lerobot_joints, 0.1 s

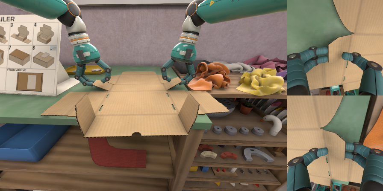R joints 89 37 -69 55 -86 81 -57, 610 -124 876, -3 19 -98, 2 -98 -19, 30, tips 0 -24 130, 12 23 131, -12 23 131. L joints 96 48 -92 63 -68 68 -58, 602 182 874, 0 -19 -98, 3 -98 19, 30, tips 0 24 130, 12 -23 131, -12 -23 130. Torso joints 464. Base. Head 0 29. Camera 198 0 1039, 88 0 -48, 0 -100 0
{"right_j1.pos": 89.0, "right_j2.pos": 37.1, "right_j3.pos": -69.5, "right_j4.pos": 54.6, "right_j5.pos": -86.1, "right_j6.pos": 80.5, "right_j7.pos": -57.2, "right_grip.pos": 24, "right_thumb_x.pos": 0.0, "right_thumb_y.pos": -24.2, "right_thumb_z.pos": 129.7, "right_index_x.pos": 11.5, "right_index_y.pos": 23.1, "right_index_z.pos": 130.8, "right_middle_x.pos": -11.5, "right_middle_y.pos": 23.1, "right_middle_z.pos": 130.9, "left_j1.pos": 96.4, "left_j2.pos": 48.1, "left_j3.pos": -91.7, "left_j4.pos": 63.2, "left_j5.pos": -68.5, "left_j6.pos": 67.6, "left_j7.pos": -58.3, "left_grip.pos": 24, "left_thumb_x.pos": 0.0, "left_thumb_y.pos": 23.8, "left_thumb_z.pos": 129.7, "left_index_x.pos": 11.5, "left_index_y.pos": -23.3, "left_index_z.pos": 130.6, "left_middle_x.pos": -11.5, "left_middle_y.pos": -23.5, "left_middle_z.pos": 130.4, "t1.pos": 464.3, "forward.pos": 0.0, "left.pos": 0.0, "turn_left.pos": 0.0, "pan.pos": 0.0, "tilt.pos": 28.5}

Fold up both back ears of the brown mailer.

{"right_j1.pos": 90.7, "right_j2.pos": 36.6, "right_j3.pos": -69.2, "right_j4.pos": 55.0, "right_j5.pos": -85.7, "right_j6.pos": 82.0, "right_j7.pos": -55.8, "right_grip.pos": 23, "right_thumb_x.pos": 0.0, "right_thumb_y.pos": -24.3, "right_thumb_z.pos": 129.7, "right_index_x.pos": 11.5, "right_index_y.pos": 22.7, "right_index_z.pos": 131.1, "right_middle_x.pos": -11.5, "right_middle_y.pos": 22.5, "right_middle_z.pos": 130.8, "left_j1.pos": 98.1, "left_j2.pos": 47.8, "left_j3.pos": -91.3, "left_j4.pos": 63.7, "left_j5.pos": -68.2, "left_j6.pos": 69.1, "left_j7.pos": -56.7, "left_grip.pos": 23, "left_thumb_x.pos": 0.0, "left_thumb_y.pos": 23.8, "left_thumb_z.pos": 129.7, "left_index_x.pos": 11.5, "left_index_y.pos": -22.7, "left_index_z.pos": 130.4, "left_middle_x.pos": -11.5, "left_middle_y.pos": -22.5, "left_middle_z.pos": 130.5, "t1.pos": 464.3, "forward.pos": 0.0, "left.pos": 0.0, "turn_left.pos": 0.0, "pan.pos": 0.0, "tilt.pos": 28.5}
